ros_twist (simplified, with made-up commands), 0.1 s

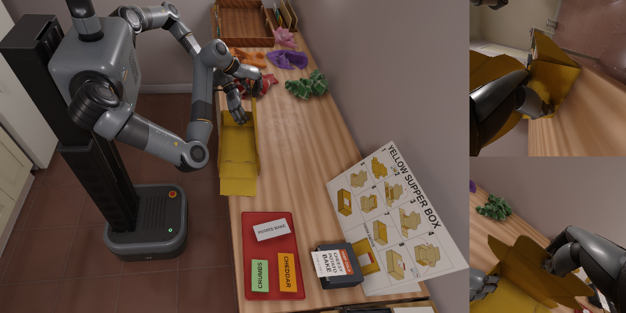R 546 58 1093, 22 1 -98, 98 1 22, 0, tips 17 38 123, 24 53 124, 6 51 124, -13 50 120. L 538 156 854, 58 -19 -79, 12 98 -15, 24, tips 17 -38 124, 26 -79 125, 6 -78 125, -15 -74 121. Base. Camera 368 -780 1743, 10 62 -78, 99 -8 6

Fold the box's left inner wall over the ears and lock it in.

right_twist: {linear: {x: 0.000, y: 0.000, z: 0.000}, angular: {x: 0.00, y: 0.00, z: 0.00}}
right_gripper: {position: 0.000}
right_thumb: {thumb_x: 0.000, thumb_y: 0.000, thumb_z: 0.000}
right_index: {index_x: 0.000, index_y: 0.000, index_z: 0.000}
right_middle: {middle_x: 0.000, middle_y: 0.000, middle_z: 0.000}
right_ring: {ring_x: 0.000, ring_y: 0.000, ring_z: 0.000}
left_twist: {linear: {x: 0.000, y: 0.000, z: 0.000}, angular: {x: 0.00, y: 0.00, z: 0.00}}
left_gripper: {position: 0.020}
left_thumb: {thumb_x: 0.000, thumb_y: -0.010, thumb_z: 0.000}
left_index: {index_x: 0.000, index_y: 0.000, index_z: 0.000}
left_middle: {middle_x: 0.000, middle_y: 0.000, middle_z: 0.000}
left_ring: {ring_x: 0.000, ring_y: 0.000, ring_z: 0.000}
cmd_vel: {linear: {x: 0.000, y: 0.000}, angular: {z: 0.00}}
